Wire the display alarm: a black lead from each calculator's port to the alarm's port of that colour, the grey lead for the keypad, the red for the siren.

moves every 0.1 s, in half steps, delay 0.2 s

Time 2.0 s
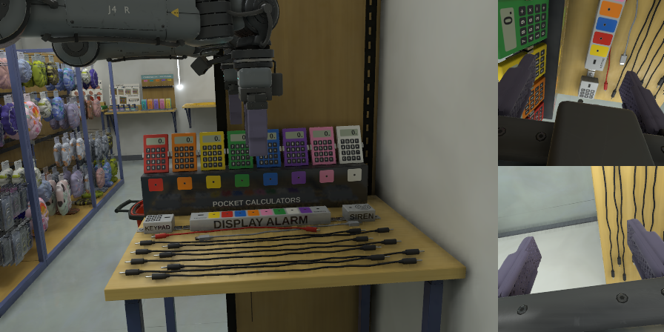C512 R503526423500600500493500600094e424472378 L490525519500600500506500400094e404475492

hold
R501502496497490500500 L493502493501502499500
R501504487496474501500 L482504482504506493500
R500506483493466501500 L472508472503508494500
R501508482492464503500 L466510466501510499500
R504506482492464503500 L466508466501510501500
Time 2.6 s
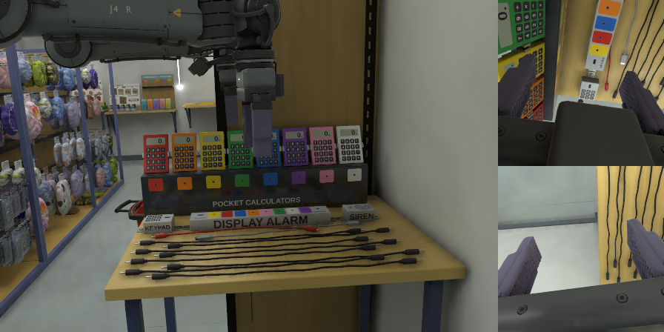C512 R503526421500600498480502598094e424472377 L487525517503600502504501400094e400475492

R503506483492464503500 L463508466501510504500
R501508484492462503500 L463508466501510504500
R503506483493462501500 L465506465500510503500
R504506482493464501500 L463508463500510503500
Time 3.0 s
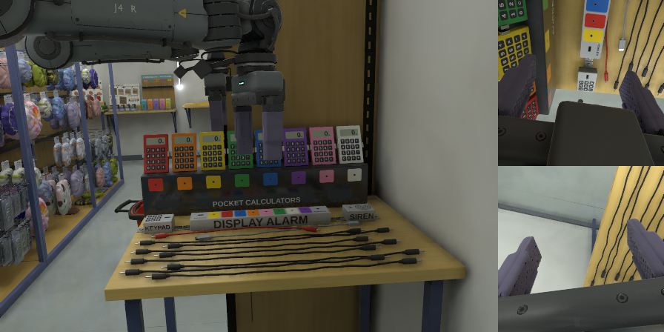C512 R503528417499600491454508588094e427471375 L479527509501600503496503400094e391476490

R503506483492464503500 L463510463500510503500
R504506484492464503500 L465508465500510503500
R504506484492464503500 L465508465500510503500
R504506484493464501500 L463508466501510504500
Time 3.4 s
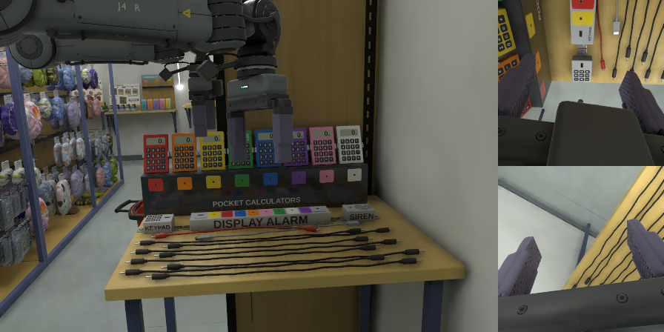C512 R504529413501599485430512571094e429471372 L471529501500600503488503401094e382475490

R506506486493464501500 L463508466500512506500
R506506486492464503500 L465508465499512504500
R506506483492464503500 L465508465500510503500
R504506484493464501500 L463508466500510503500
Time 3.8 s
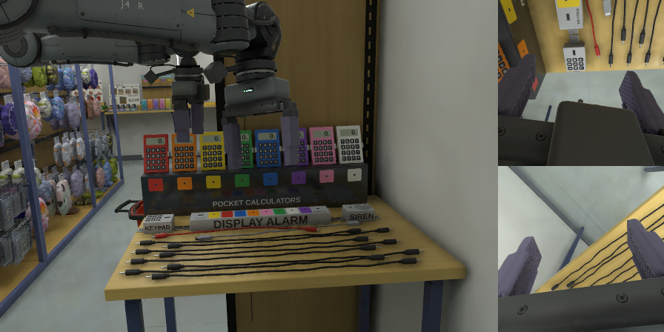C512 R505531410505598479413514548094e431470369 L463531493497600504479503402094e375474492

R504506487493464501500 L465508465500510503500
R506506486492464503500 L463508463500510503500
R507506487492464503500 L463506466500510503500
R506506486493464501500 L465508465501510504500
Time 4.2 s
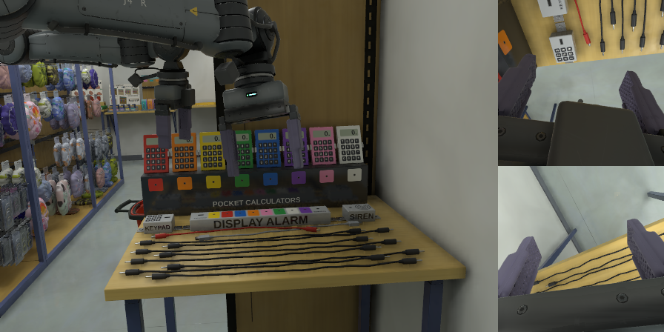C512 R506532407510596475403515520094e433470365 L455532485495600504472503404094e369472494

R506506486493464501500 L465508465500510506500
R506506486492464503500 L465508465499510504500
R504506487493464504500 L465508465500510503500
R506506489493464504500 L465508465500510503500
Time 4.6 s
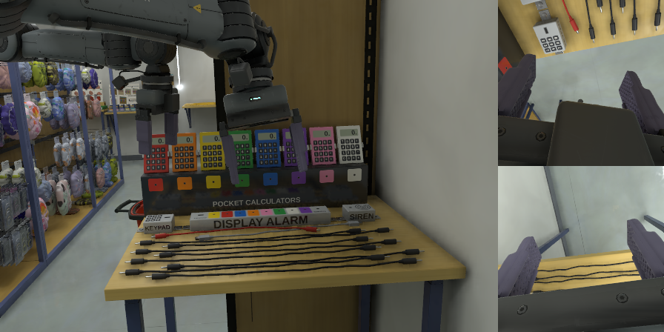C512 R508534403516595473401514491094e435468360 L447534477492600505464502407094e365470499

R506506489493464501500 L465508465500510503500
R506506489493462501500 L465508465500510503500
R503506489492462503500 L465508465499510504500
R504506490492464503500 L465508465500512506500
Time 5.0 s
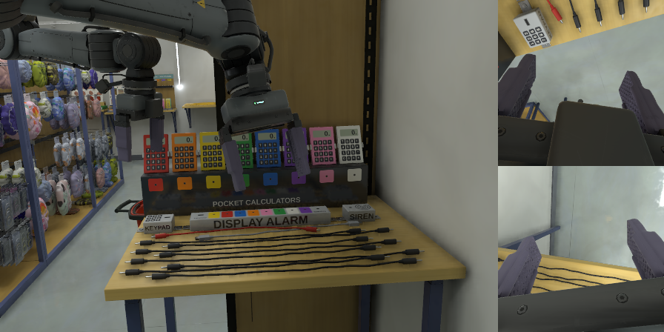C512 R509535401522594472408511463094e438467356 L439536469491599507457502410094e363469504

R506506489493464501500 L465508465501512504500
R506506489493464501500 L465506465500510503500
R504506490492464503500 L465506465499510504500
R504508490492464503500 L469506469501510507500
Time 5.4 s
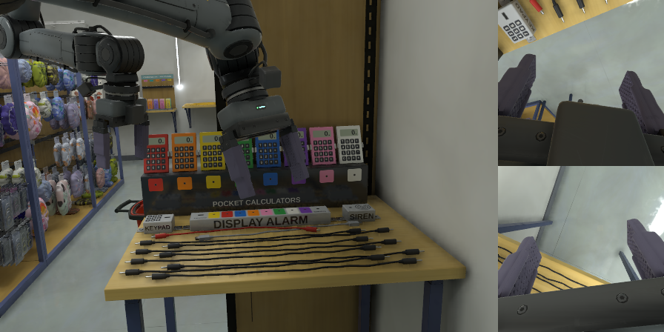C512 R510536398528592474422506438094e442464350 L431537462489599508449501414094e364468508

R504506490494464503500 L475506474506508509500
R503504492496474501500 L484502484506504509500
R500502497497488500500 L494500494
hold
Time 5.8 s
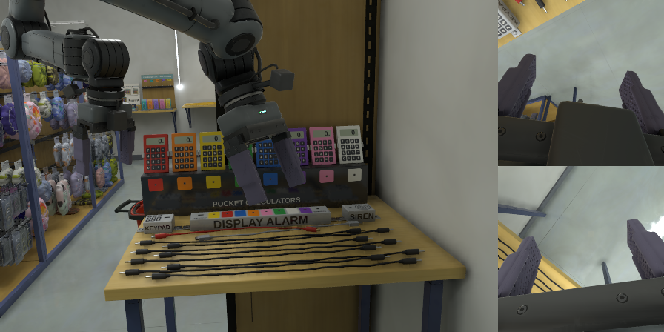C512 R511538396533591476439501420094e447459344 L425539456485598511444500417094e367469509

hold
hold
B502500504
B508499513
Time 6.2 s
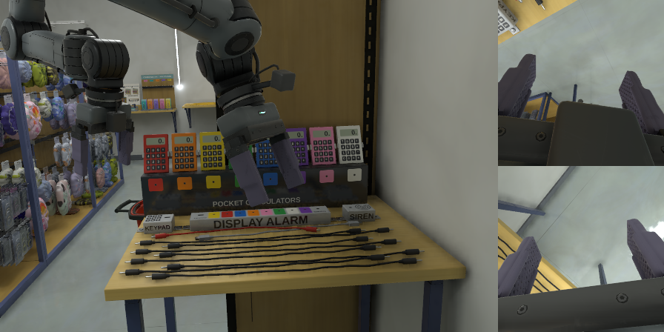C512 R511538396534591477444500417094e448458342 L425539455483598512444500417094e367469508

R503500500 B516498526
B524497538
B530496549
B536496559
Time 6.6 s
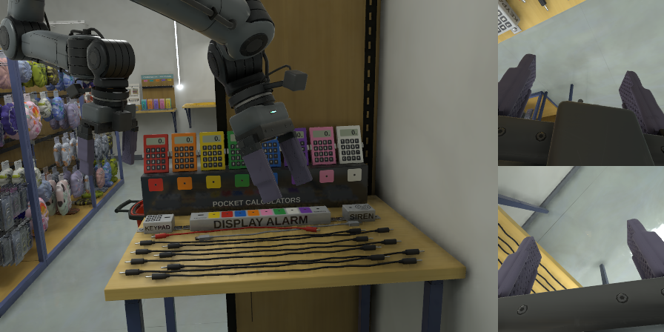C512 R517538403535591479449500414094e454458345 L428539457482598511448500414094e367469507

B540496566
B543496571
B545497573
B545497574
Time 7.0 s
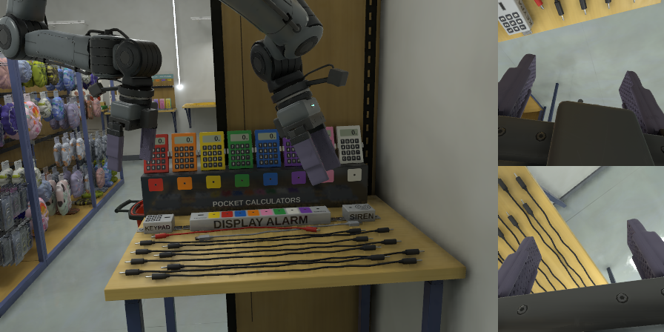C512 R536538428539591486465500406094e483458358 L438539464481598507465500406094e369469502

B543496572
B540496567
B537497560
B532497552
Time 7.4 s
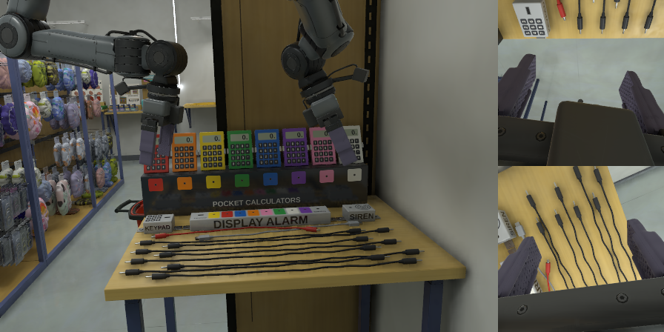C512 R551538462541591495487500401094e516458382 L448539475479598503487500401094e372469497

B525497542
B518498531
B511499518
hold
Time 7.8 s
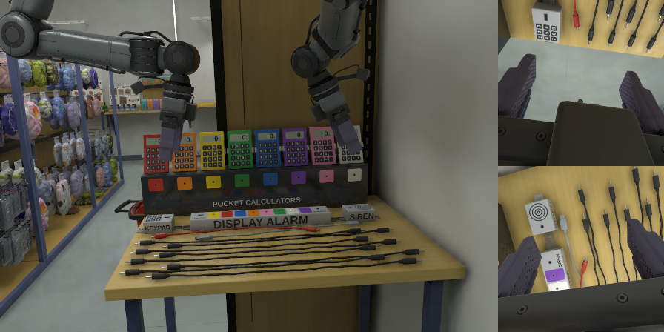C512 R557538484541591501501500400094e536458404 L453539483479598500501500400094e375469493

hold
hold
hold
hold
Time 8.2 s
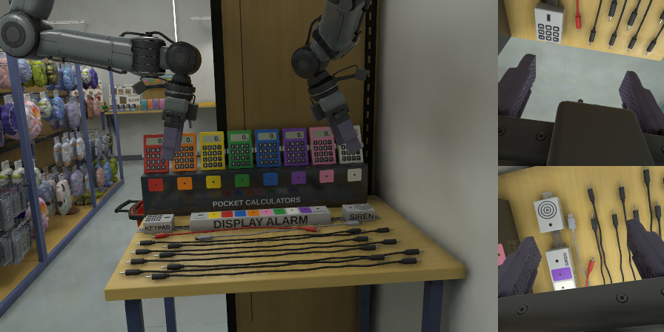C512 R557538489541591502505500400094e539458409 L453539485479598499504500400094e376469493

hold
hold
R500506500 L500506500
R500518500e500518500 L500518500e500518500
R500534500e500536500 L500534500e500536500
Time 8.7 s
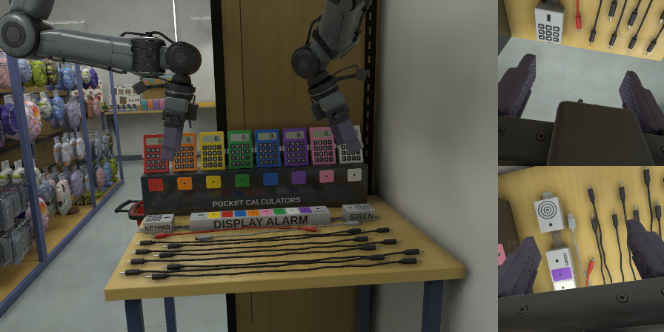C512 R557538489541591502505500400094e539458408 L453539485479598499504500400094e376469493

R500548500e500542500 L500546500e500544500
R500550500e502538502 L500550500e502542500
R500544500e500540502 L500544500e500540500
R500538500e500540500 L500538500e500540500
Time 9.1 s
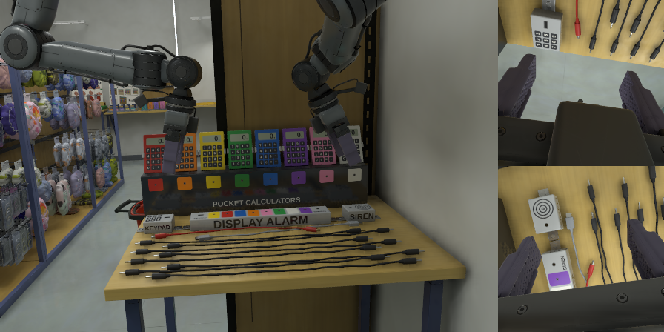C512 R558547489541591502505500400094e539464409 L453547485479598499504500400094e376476493

R500538500e500540500 L500538500e500540500
R500538500e500540500 L500540500e500540500
R500534500e500542498 L500534500e500540500
R500522500e497538496 L500522500e498534500
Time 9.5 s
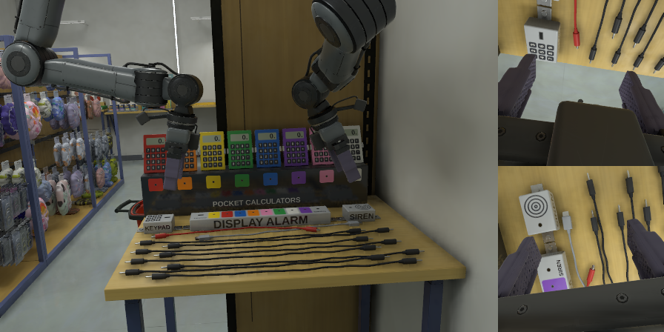C512 R557556489541591502505500400094e539473409 L453557485479598499504500400094e376485493

hold
hold
hold
hold
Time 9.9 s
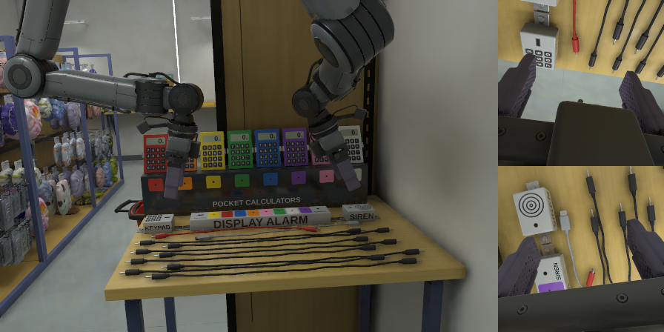C512 R557560489541591502505500400094e539481408 L453560485479598499504500400094e376492493

hold
R461506493504516501460 L497528505499490504460
R422512489508530503460 L493556507497480510460
R411524486506536503460 L487564506497478519460
R430532488501536506460 L491560509497478523500
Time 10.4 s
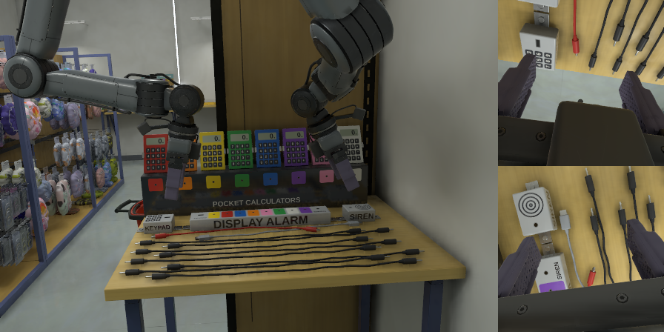C512 R555560489541591501500502400094e537482408 L453563486478598498508500400094e376492491

R444540492497536508460 L498550512495482525460
R453544495495532509460 L497538508495486525460
R471528496497520506469 L498520502498492514460
L498506500501498504469
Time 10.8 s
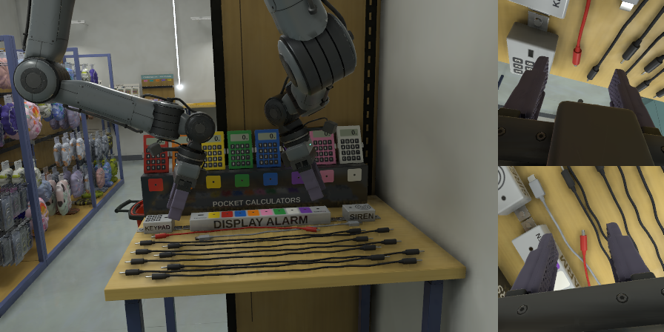C512 R538567486536593492472503404047e525489409 L451576487463592490524499403061e387495485

L500500500
L500500500500500500500
hold
hold
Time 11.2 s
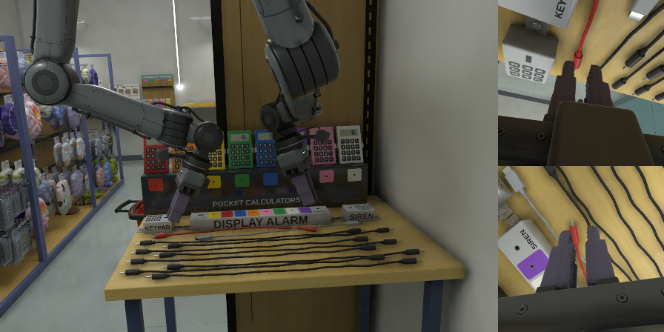C512 R534570486532594488464500407016e521490411 L451579487457590488527500404015e391496485

L477506495
L456514490500498498500
L462520491498498500500
L485524496499498504500
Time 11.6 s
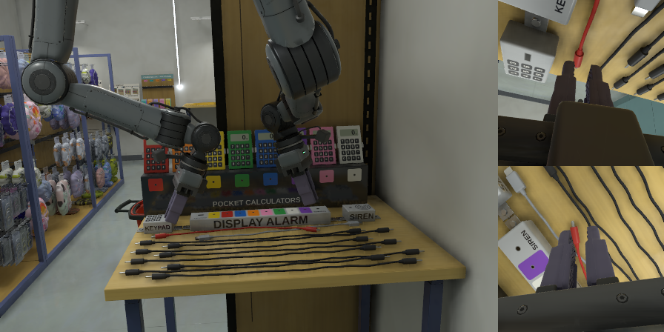C512 R535570486532594488464500407016e521490411 L449579487457590488527500404015e389495484

L500524500499500506500
R502500500 L498524500497500510500
L496522499496500517500
L498520498497500519500
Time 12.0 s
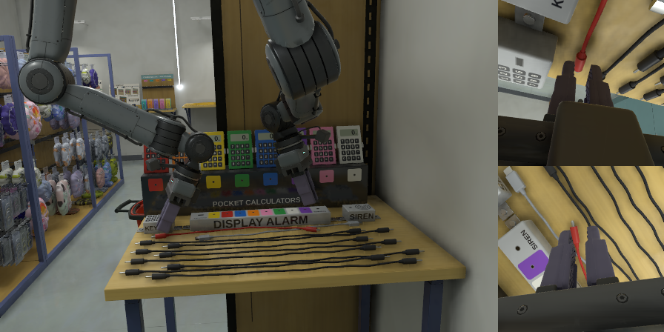C512 R535570486532594488464500407016e521490411 L444584486455588486528500404015e388495483

L502510500497500510500
hold
hold
L500502500500500500484
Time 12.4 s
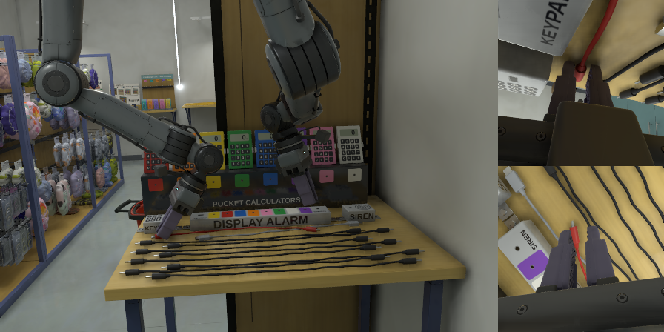C512 R534571486532594488464500407016e521490411 L444588486446582484528500404016e396496484

hold
hold
hold
hold
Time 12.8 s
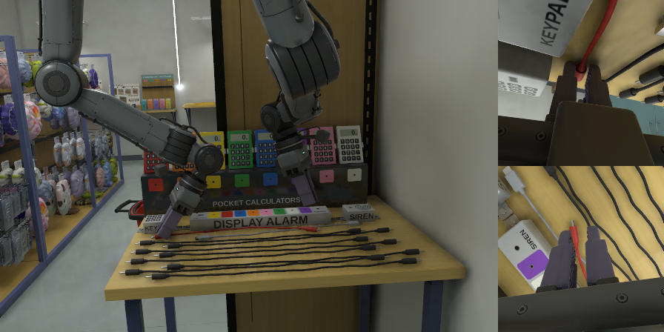C512 R534571486532594488464500407016e521490411 L444588486446582484528500404013e396497484

hold
hold
hold
R489514510495500491500 L498494502504506485500
R478526517491500481500 L496486503506512471500
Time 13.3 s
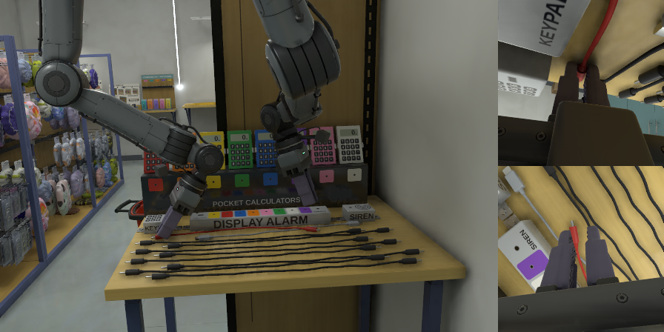C512 R534571485532594488464500407016e521490411 L444588485446582484528500404010e397497484

R471528522491500477500 L493480505505514467500
R473528520490500475500 L500474502503516467500
R476528519490500475500 L506472499504518469500
R478526519493500477500 L504472501506516469500
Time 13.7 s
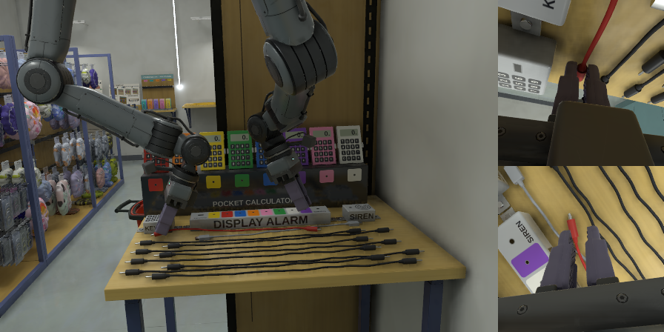C512 R530575489543589483464499407016e521488420 L443586486460591490521499402010e385494485

R486516512496500486500 L505474503506516469500
L504476501504516471500
L506486499501510482500
hold
